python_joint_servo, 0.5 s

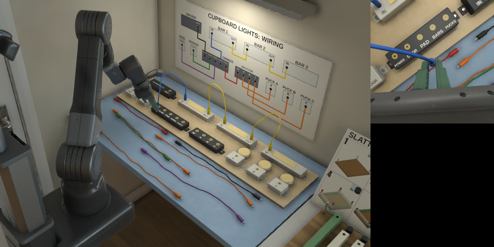R joints -36 47 91 -37 39 98, 579 210 110, 33 -23 -92, -55 -83 1, 12. Torso joints 503. Camera -469 -955 1233, 57 54 -61, 69 -72 1
arm.servo_j([-0.631, 0.823, 1.593, -0.643, 0.688, 1.713])
arm.gripper.move(0.012)
torso.move(0.503)

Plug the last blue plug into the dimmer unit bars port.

arm.servo_j([-0.516, 0.941, 1.564, -1.023, 0.653, 2.013])
arm.gripper.move(0.000)
